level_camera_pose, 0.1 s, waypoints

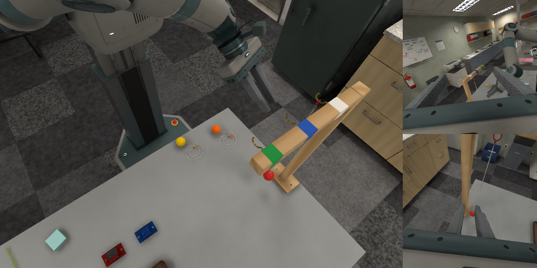R 186 535 405, 58 71 -41, -60 3 -80, 26. L 317 194 688, -23 7 -97, -96 13 24, 128. Camera 1729, 0 87 50, 100 0 0
R546634351558571459440503420026 L579549422477507403404513524128

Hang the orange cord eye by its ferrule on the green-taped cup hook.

R543651357551583479459502409026
